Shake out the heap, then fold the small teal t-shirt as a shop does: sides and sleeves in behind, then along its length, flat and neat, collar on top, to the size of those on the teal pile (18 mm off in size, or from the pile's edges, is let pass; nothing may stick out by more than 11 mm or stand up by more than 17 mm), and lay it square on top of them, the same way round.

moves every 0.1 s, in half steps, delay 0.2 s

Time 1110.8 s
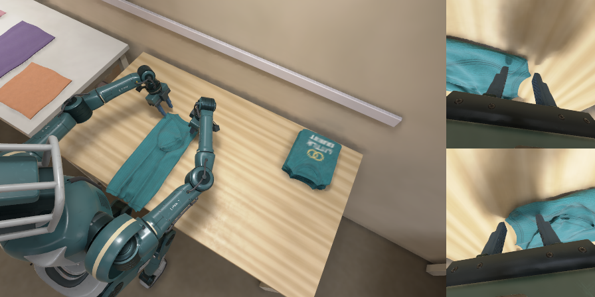C562 R480753410473595514453500412054e490706328 L445752433527595485547500588045e370702395

R500518500 L499516502
R500512500 L500510500
R500510500 L500510500
R499510502 L500512500
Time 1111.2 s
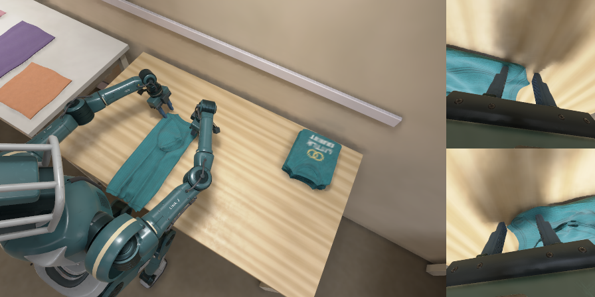C562 R480757411473595514453500412054e489707329 L444757433527595485547500588045e371704394

R500510500 L501512498
R500508500
hold
hold
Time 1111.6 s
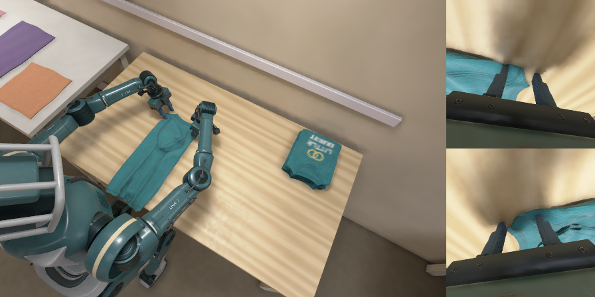C562 R480759411473595514453500412054e489708329 L444758433527595485547500588045e371705394

R499502497500500500492 L499504497500498500494
R498502495500500500486 L498502495500498500487
R496504492 L496502494500500500500
R496504492500500500487 L496504494500500500490
R496502492 L496502494
